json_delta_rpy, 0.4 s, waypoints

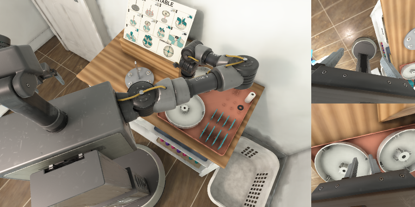R 249 -535 80, 0 1 -100, 58 -82 0, 32. L 371 110 312, 0 0 -100, 0 -100 0, 110. Base. Camera -242 -226 1003, 44 -11 -89, -35 -93 -6

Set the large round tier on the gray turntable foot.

{"right": {"position": {"x": -48.8, "y": -53.5, "z": -7.4}, "rotation": {"roll": -0.4, "pitch": 0.0, "yaw": -8.4}}, "left": {"position": {"x": 0.4, "y": 0.5, "z": -0.2}}, "base": {"forward": 0.2, "left": -0.1, "turn_left": 0.0}}
